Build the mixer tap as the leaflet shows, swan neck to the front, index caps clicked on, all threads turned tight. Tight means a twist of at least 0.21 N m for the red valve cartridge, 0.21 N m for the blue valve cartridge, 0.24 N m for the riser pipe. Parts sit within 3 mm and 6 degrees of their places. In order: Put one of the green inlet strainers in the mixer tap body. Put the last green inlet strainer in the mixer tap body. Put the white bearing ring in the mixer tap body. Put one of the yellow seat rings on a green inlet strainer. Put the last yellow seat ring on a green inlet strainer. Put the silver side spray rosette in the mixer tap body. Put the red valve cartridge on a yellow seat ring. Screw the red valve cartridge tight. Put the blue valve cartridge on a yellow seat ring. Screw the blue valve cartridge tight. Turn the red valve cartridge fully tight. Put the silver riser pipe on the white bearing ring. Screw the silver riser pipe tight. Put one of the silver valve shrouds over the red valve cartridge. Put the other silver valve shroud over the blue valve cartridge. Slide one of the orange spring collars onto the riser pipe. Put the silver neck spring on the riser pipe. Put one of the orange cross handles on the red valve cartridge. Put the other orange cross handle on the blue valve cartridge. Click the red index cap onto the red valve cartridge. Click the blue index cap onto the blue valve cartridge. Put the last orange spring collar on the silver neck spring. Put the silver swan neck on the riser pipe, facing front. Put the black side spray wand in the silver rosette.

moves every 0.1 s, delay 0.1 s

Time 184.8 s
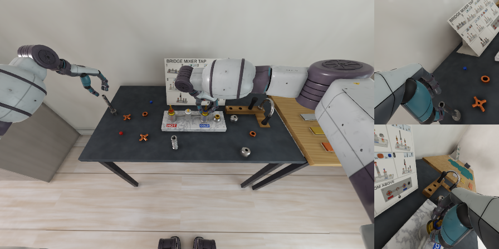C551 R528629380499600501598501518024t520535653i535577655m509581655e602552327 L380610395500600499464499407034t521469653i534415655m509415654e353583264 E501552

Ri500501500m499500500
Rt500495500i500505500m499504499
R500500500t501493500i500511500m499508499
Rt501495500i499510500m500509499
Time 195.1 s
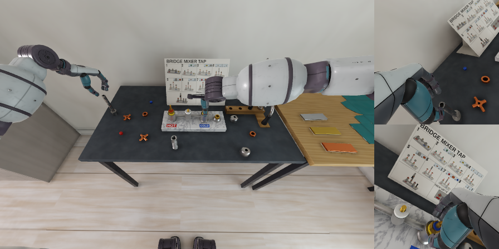C551 R528629380502600500498500600045t521526653i533591654m509590654e628535314 L380610395500600499464499407034t521469653i534415655m509415654e353583264 E501552

R501499500499458502500
R501499501499463502500e510483490
R500499501499471503500e502478496
R501500501499477502500e495476501
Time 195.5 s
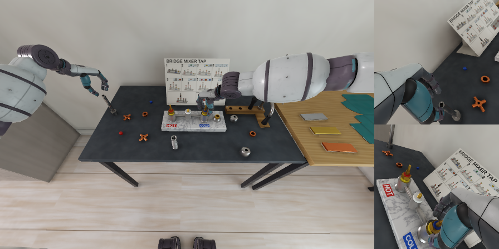C551 R528629380502600500443501582045t521526653i533591654m509590654e635529308 L380610395500600499464499407034t521469653i534415655m509415654e352583264 E501552

R501499501499480501500
R500500501500480501500
R500500501500480501500e501504500
R501500501499480501500e508524497
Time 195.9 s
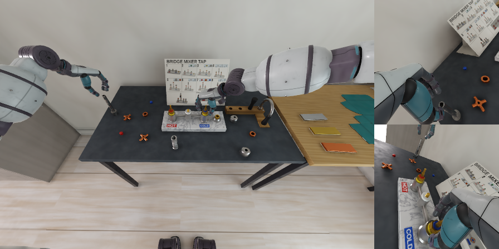C551 R528629380501600501421500561045t521526653i533591654m509590654e634522309 L380611395500600499464499407034t521469653i534415655m509415654e353583264 E501552

R501500500499479501500e511538495
R501500500499478501500e508544496
R500500501500478500500e503543498
R500502500499475500500t500503500i500498500m500498500e498546501
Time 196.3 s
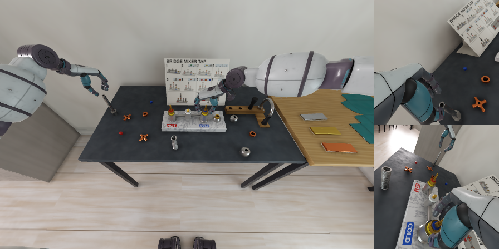C551 R528628380500600500407500537045t521526653i533591654m509590654e637535307 L380610395500600499464499407034t521469653i534415655m509415654e352583264 E501552

R499501500499467500500t501503500i500499500m499500500e490551505
R499500500499462500500t500501500i500501500e481554509
R500500501500471500500t500501500i500498500m500498500
R501501500499487500500t500506499e490517504
